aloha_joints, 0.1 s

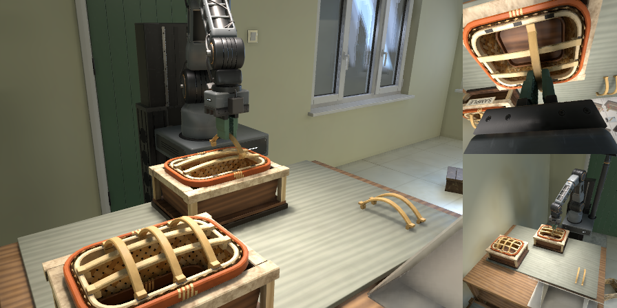R joints 19 6 122 0 51 -20, 395 -119 210, 0 0 -100, -2 100 0, 11. Torso joints 508. Base. Camera 1131 -598 455, -79 53 -32, 56 83 0
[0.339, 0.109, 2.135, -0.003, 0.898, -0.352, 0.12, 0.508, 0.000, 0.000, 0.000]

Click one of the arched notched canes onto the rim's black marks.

[0.359, 0.115, 2.158, -0.010, 0.870, -0.368, 0.00, 0.508, 0.000, 0.000, 0.000]
